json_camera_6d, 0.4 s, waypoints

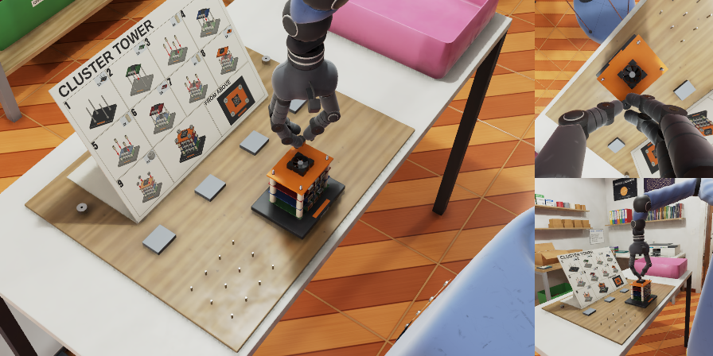R 65 -85 1271, 1 62 78, -99 9 -6, 2, tips 0 -13 176, 15 12 178, -15 11 177. Camera 1088, 0 -62 -78
{"arm": {"position": [0.065, -0.085, 1.271], "rotation": [0.107, 0.776, -0.622, -0.994, 0.092, -0.057], "gripper": 0.002, "thumb": [0.000, -0.013, 0.176], "index": [0.015, 0.012, 0.178], "middle": [-0.015, 0.011, 0.177]}}

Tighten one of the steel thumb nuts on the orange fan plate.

{"arm": {"position": [0.063, -0.087, 1.271], "rotation": [0.752, 0.512, -0.415, -0.659, 0.594, -0.461], "gripper": 0.004, "thumb": [0.000, -0.014, 0.177], "index": [0.015, 0.013, 0.178], "middle": [-0.015, 0.012, 0.179]}}
